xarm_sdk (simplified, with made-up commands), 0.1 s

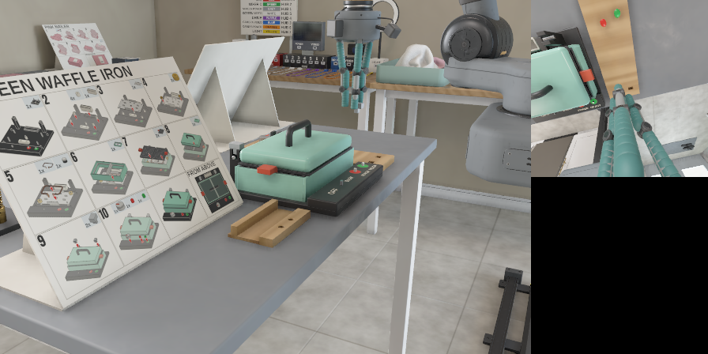R 452 -140 148, 0 0 -100, 50 -87 0, 21. Base. Camera 43 1014 355, 46 -83 -31, -88 -48 0
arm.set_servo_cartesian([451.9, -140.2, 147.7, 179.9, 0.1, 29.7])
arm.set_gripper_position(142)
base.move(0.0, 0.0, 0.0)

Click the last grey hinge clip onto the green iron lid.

arm.set_servo_cartesian([493.3, -105.6, 156.8, 180.0, 0.1, 29.8])
arm.set_gripper_position(69)
base.move(0.0, -0.2, 0.0)
